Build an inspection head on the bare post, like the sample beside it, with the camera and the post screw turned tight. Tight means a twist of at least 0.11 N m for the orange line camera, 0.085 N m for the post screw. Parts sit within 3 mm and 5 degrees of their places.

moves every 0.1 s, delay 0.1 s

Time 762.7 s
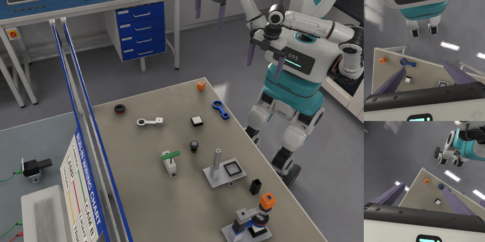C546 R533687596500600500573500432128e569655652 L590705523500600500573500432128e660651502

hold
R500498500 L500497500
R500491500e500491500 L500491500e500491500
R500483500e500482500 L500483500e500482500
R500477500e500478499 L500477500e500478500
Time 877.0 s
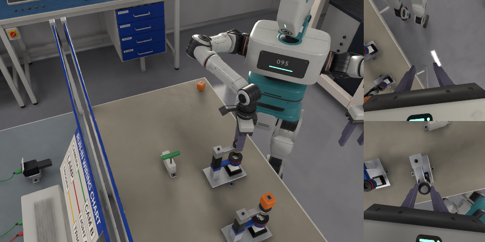C546 R557735442500600500499500600041e517664505 L654712426500600500600500508060e717660464

hold
hold
hold
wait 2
R500490500500498500500
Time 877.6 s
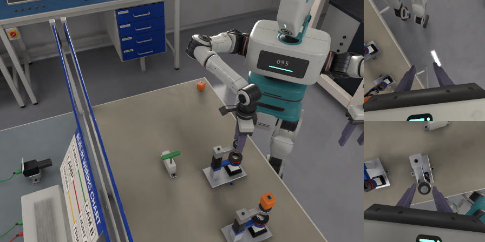C546 R557735442500600500499500600056e517664505 L654712426500600500600500508060e717660464

R499479502500495500504
R496472511500485500500
R492473521500475500500
R488488529500472500500
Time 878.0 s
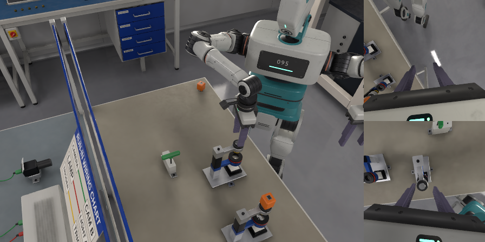C546 R556725447500600500477500597060e514660510 L654712426500600500600500508060e717660464

R486504531500474500500
R490512522500482500500
R495512512501490500500
R498507505
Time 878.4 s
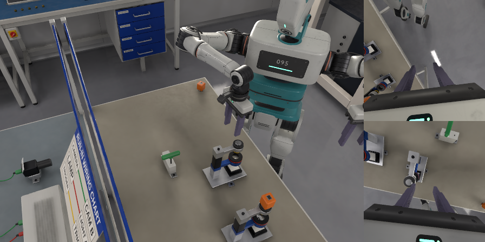C546 R551728457500600499450501587060e506663517 L654712426500600500600500508060e717660464

hold
R500500500
R500500500500500500500
R500500500
B499500494
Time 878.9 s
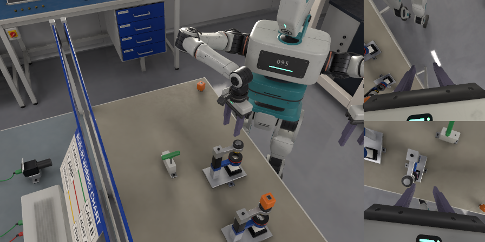C546 R551728457500600500450500586060e505663517 L654712426500600500600500508060e717660464

B498500484
B497500473
R499500501 L499500500 B496500462
L499500500 B495500452
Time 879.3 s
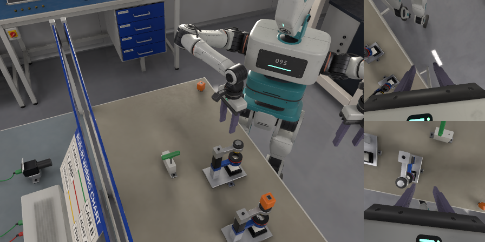C546 R545728464500600500457500590060e503663527 L645712425500600500600500500060e710660458

B494500444
R499500501 L499500500 B493501437
L499500500 B492501432
B491501427
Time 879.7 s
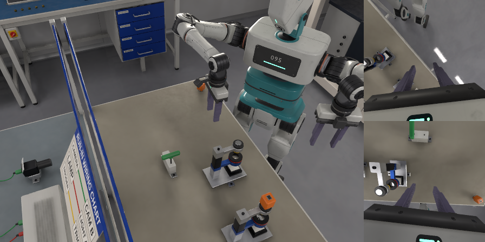C546 R530729483500600500475500597060e502663553 L621712425500600500598500481060e692660445

B491500424
B492500423
B492501424
L500500500 B492501427
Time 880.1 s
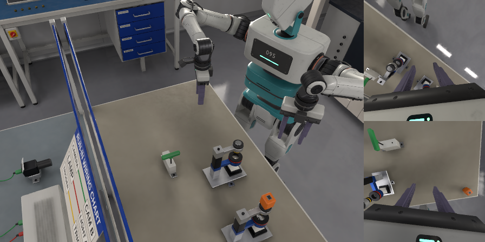C546 R518729510500600500498500600060e507663585 L593712433500600500591500458060e666660435

B492500431
B493500436
B494501443
R500500499 B495501451
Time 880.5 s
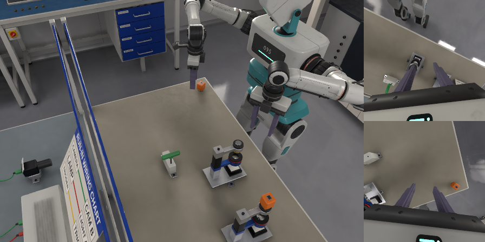C546 R513729534500600500518500598060e517663609 L571712444500600500581500441060e643660431

B495500461
L501500499 B496500471
R500500500 B498500482
R500500498 L501500499
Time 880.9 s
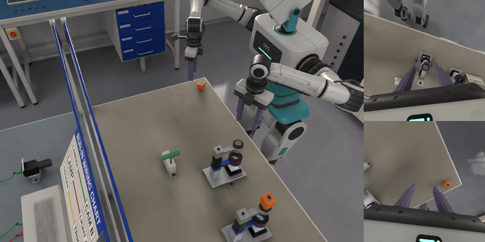C546 R513728546500600500527500596060e524663620 L562711450500600500575500433060e633660431

hold
hold
hold
hold
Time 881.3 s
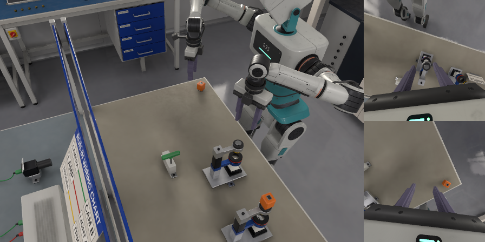C546 R513729545500600500527500596060e524663620 L562712450500600500575500434060e633660431

hold
hold
R503507507500492500500
R507515515500484500500
R510524523500476500500
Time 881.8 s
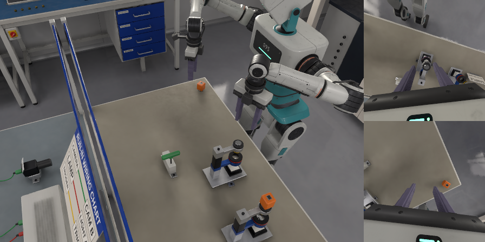C546 R514731547500600500519500598060e524665623 L562712450500600500575500433060e633660431

R512530529500469500500
R514532532500466499500
R514532532500465499500
R514532532500465500500
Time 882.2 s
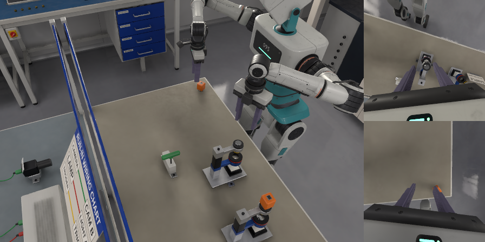C546 R519744560500600500472500596060e524674637 L562712450500600500575500433060e633660431

R514532532500466500500e508517530
R513531530500468499500e509515526
R512527527500471499500
R509520521500480500500
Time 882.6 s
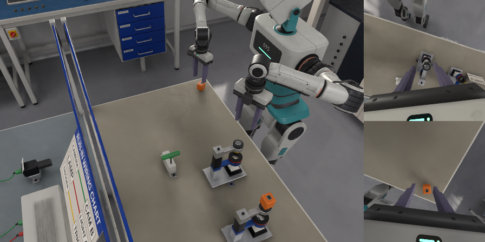C546 R525758574500600500429500570060e528681650 L562711450500600500575500433060e633660431

R506514514501490500500
R503507507501496500500
R501502502
hold
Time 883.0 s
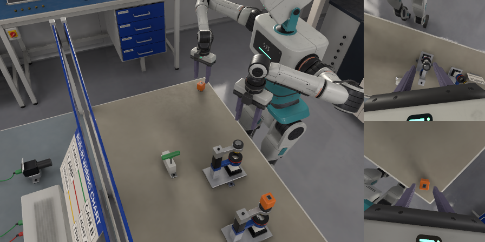C546 R528763579500600500419500559060e530683653 L562712450500600500575500433060e633660431

hold
hold
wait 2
R500508500
R500517500
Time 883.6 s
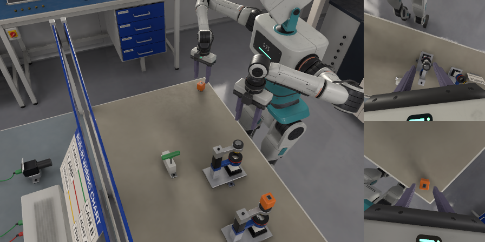C546 R528764579500600500419500559060e530684653 L562712450500600500575500433060e633660431

R500524500
R500526500
R500522500
R500515500500501500500
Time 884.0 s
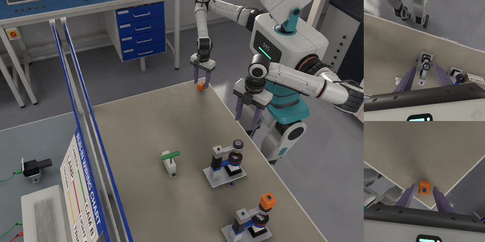C546 R528775579500600501419500559060e528688651 L562712450500600500575500433060e633660431

R500508499
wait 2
R500499500500500500460
R500499500500500500460
R499500500500500500460
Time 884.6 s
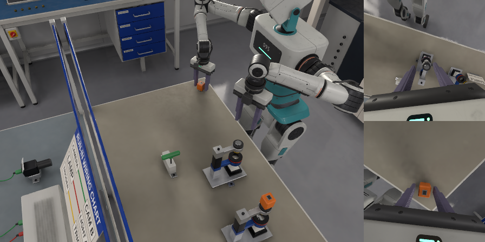C546 R528777579500600500420500560060e528689651 L562712450500600500575500433060e633660431

hold
R500500501500500500460
R501500500500500500463
R500500500
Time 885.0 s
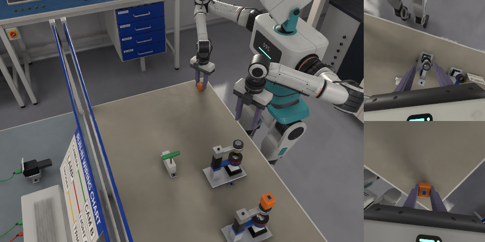C546 R528777579500600500420500560035e528689651 L562712450500600500575500433060e633660431

hold
R500500500
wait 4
R499488498500497500500e500492499
R496475495500495500500e500486498
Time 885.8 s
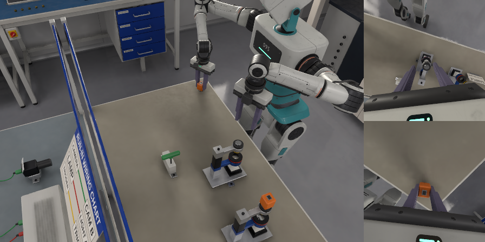C546 R527775579500600500419500558035e528688651 L562711450500600500575500433060e633660431

R491464486500492500500e497483492
R486458478500489500500e494480485
R482456474500487500500
R481457472500487500500
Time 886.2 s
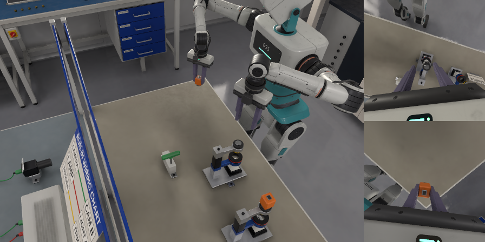C546 R522757570500600500410500545035e526680645 L562711450500600500575500433060e633660431

R482459473500488500500
R484463476500489500500
R487472481500493500500
R491482487500496500500
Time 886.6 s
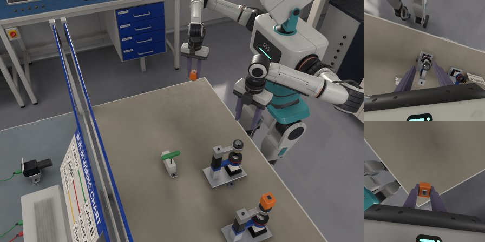C546 R515741560501600501405500530035e523673634 L562712450500600500575500433060e633660431

R495491494
R499497499
hold
hold
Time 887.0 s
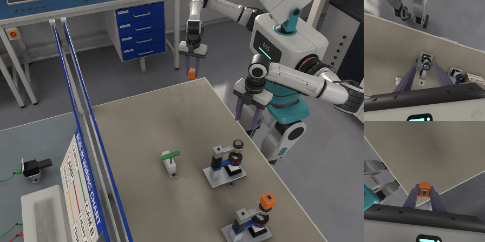C546 R514739558500600500404500528035e523673633 L562712450500600500575500433060e633660431

B500500501
B501500505
B502500514
B502500525
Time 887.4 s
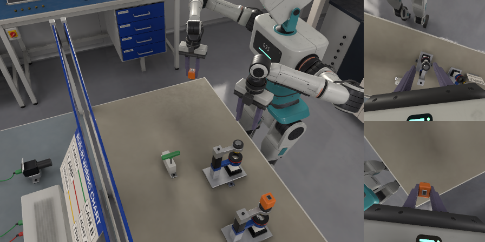C546 R513739556500600500404500527035e521673630 L564711448500600500576500435060e635660431

R500500499 L501500499 B503500535
B504500544
R500500499 B506500553
B506500560
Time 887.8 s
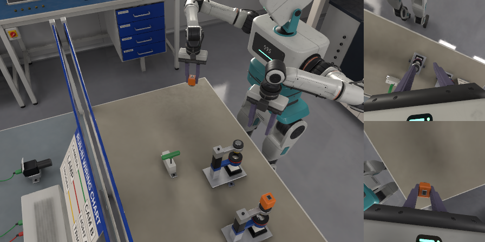C546 R513739540500600500401500514035e511673614 L578711440500600500584500446060e651660432

B507501566
L501500500 B507501570
R501499499 B507501574
R500499499499499500500 L501500500 B508500577
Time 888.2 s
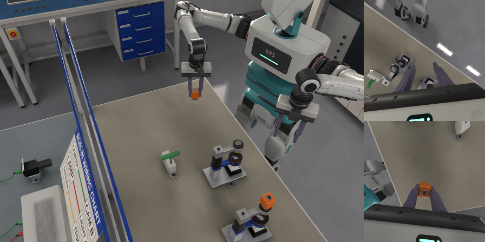C546 R518739513500600501400500492035e500673586 L602712430500600500594500465060e676660438

L501500500 B508500578
B508501577
B507501575
B507500572
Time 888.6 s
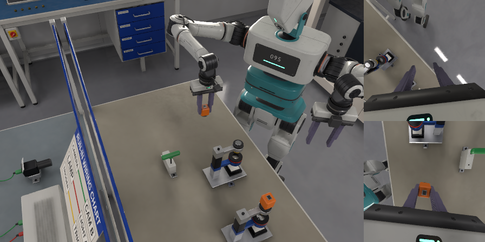C546 R530739486500600500405500468035e495673553 L632712425500600500599500488060e701660451

R500500501 B507500568
B506500562
B505501555
B505501547
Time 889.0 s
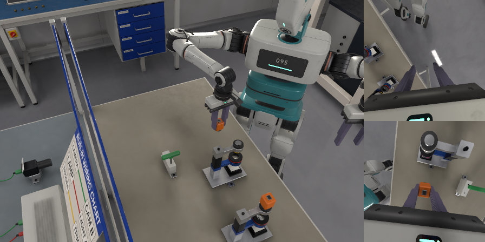C546 R544739467500600500413500450035e496673526 L655712427500600500600500508060e718660465

L499500500 B504500538
R499500500 B503500528
R499500501500501500500 B502500518
R499499501 B501500508
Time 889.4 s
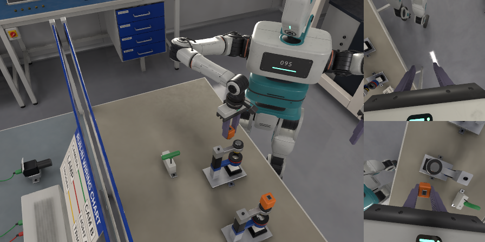C546 R551739459500600500418500443035e499673513 L666712429500600500599500517060e725660473

L499500500
hold
hold
R500500500
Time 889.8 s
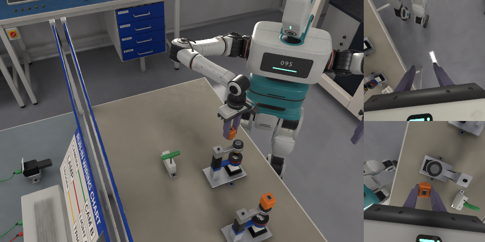C546 R551739459500600500418500443035e499673513 L666712429500600500599500517060e725660473

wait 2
R500488500500497500500 L490504504504494501492
R501475497500494500500 L478510508509487502500
R504464490500492500500 L466515511513481504500
R507461482500489500500 L457519514516476507500
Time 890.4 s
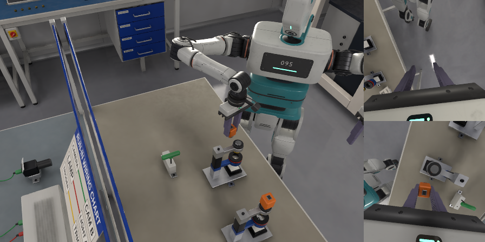C546 R551732458500600500422500438035e501669512 L660714432497600509595500530052e720660469

R511474471500488500500 L453520515517473510500e486505486
R514492464500490500500 L451519514517473511500e491508489
R511505471499493500500 L449519513515473513500e498513492
R506510483499496500500 L448519512514472515500e506517496
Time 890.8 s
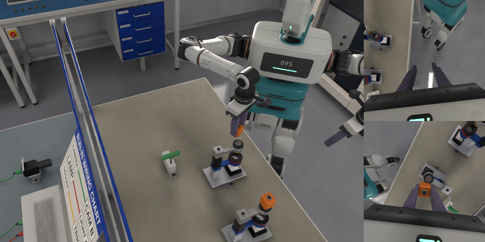C546 R556723445500600501433501426035e511667502 L639723438476593529576499565052e715663463

R502508494 L449517512512472517500e511518499
L449517510510472518500e514518502
R500500500 L449517508508472519500
L450517507506473520500
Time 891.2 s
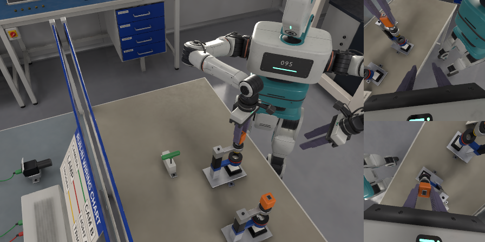C546 R557725443500600500434501425035e511668501 L616732443443577527542499591052e719671463

L453515506504474520500
L456514505502475519500
L460511504501478517500
R500500500 L465508505500481516500
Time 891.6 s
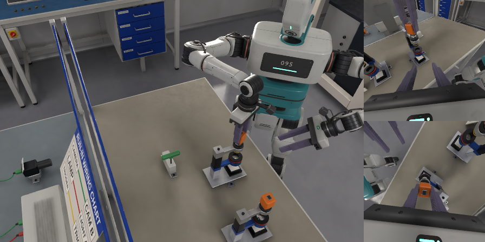C546 R557725443500600500434501425035e511668501 L595739446418557504505500600052e717674460

L469507504499482514500e452470484
L470508503497482514500e446488479
L470511501495480514500e446520474
L472512501496481513500e455543475
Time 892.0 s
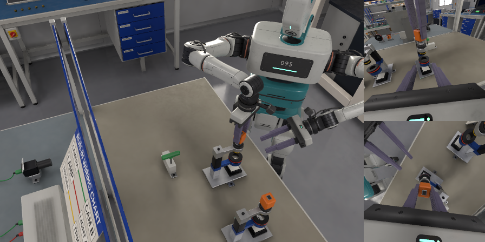C546 R557725443500600500434501425035e512668501 L581743448410538479477500597052e695670451

L478510502497487508500e471544483
L485505503498493504500e485530491
L493501502e494515497
hold
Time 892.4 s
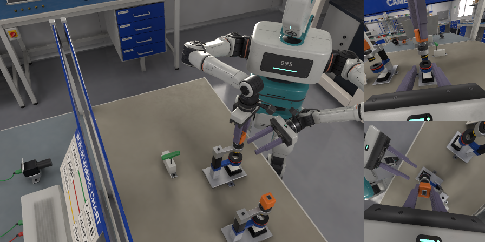C546 R557725443500600500434501425035e512668501 L572746449412527462461500592052e686684447

hold
hold
hold
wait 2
L493500497e499505499
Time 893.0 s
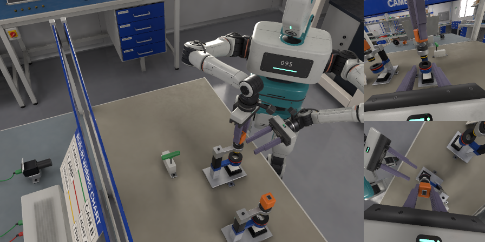C546 R557725443500600500434501425035e511668501 L572746448411527462461500592052e686684447

L485500493e497510498
L480501491
L477500490
L475500490
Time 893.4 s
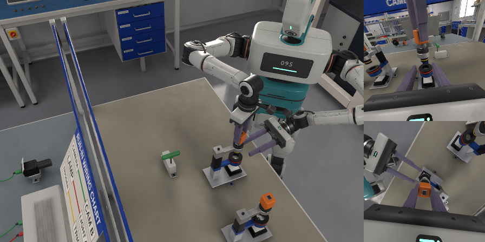C546 R557725443500600500434501425035e512668501 L564746445411527462461500592052e681687446

L477500491
L482500493
L487500495
L494499497
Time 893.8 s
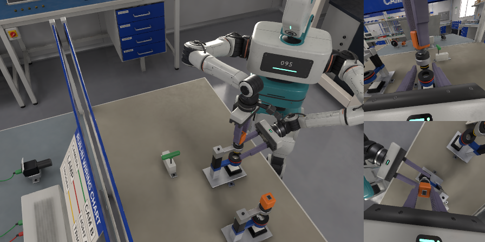C546 R557725443500600500434501425035e512668501 L555746441411527462461500592052e674687446

L498499499
hold
L500500500500500500460
L500500500500500500460
L501500500500500500460
hold
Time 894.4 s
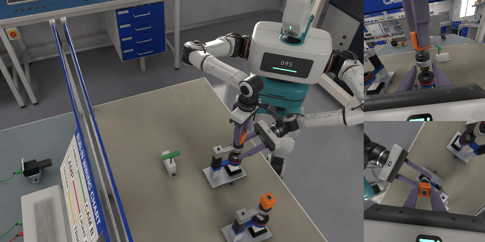C546 R557725443500600500434501425035e511668501 L555746441411527462461500592052e674687446

L500500500
L500500500500500500469
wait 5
R501501500
R502503500
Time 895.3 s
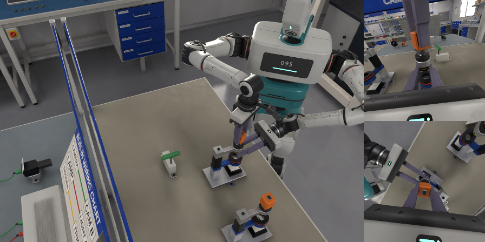C546 R558726443500600500434501425035e512668501 L555746441411527462461500592029e674687446

R501505500
R500505500
R500505500499500500500
hold
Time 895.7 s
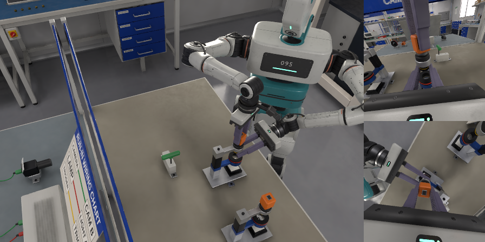C546 R558728442500600500434500425035e511669501 L555746441411527463461500592029e674687446

hold
hold
R501500500501507500500
R501500500501516500500
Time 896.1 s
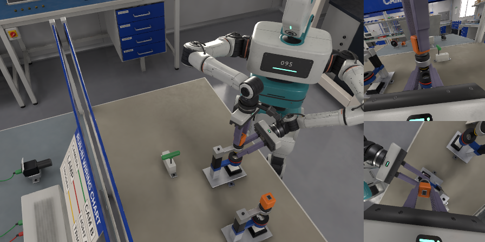C546 R558728442500600499431499428035e511669501 L555746441411527462461500592029e674687446

R501499501501527499500
R500499501500536499500 L499500500499500500500
R500499501500545500500e502491502
R501500501501551500500
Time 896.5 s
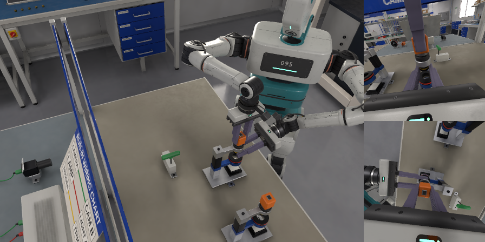C546 R558728442500600499404499473035e511667502 L555746441411527463461500592029e674688446

R501500500501552499500
R501499500501553499500
R501499501501553500500
R501500501501553500500e504489503
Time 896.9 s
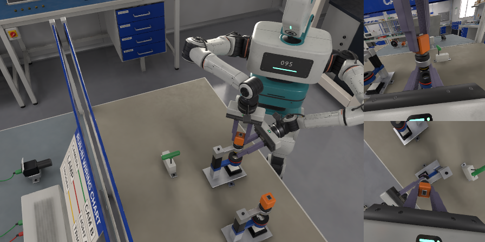C546 R558728442500600499414500551035e512664503 L555746441411527463461500592029e675688446

R501499501501553500500
R501499501501553500500
R501500501501553500500
R501500501501553499500
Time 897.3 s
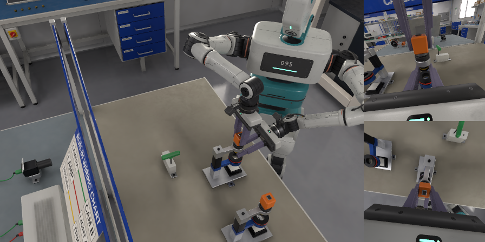C546 R558728442500600499478501598035e514660504 L555746441411527463461499592029e675688446

R501500501501553499500
R501499501501551500500
R501499501501544500500e506490502
R501500500501534499500
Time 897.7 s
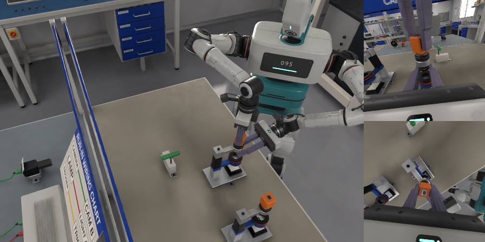C546 R558728442499600499551501586035e516656505 L555746441411527463461499592029e675688446

R501499501501519499500
hold
hold
R501500500501499499523
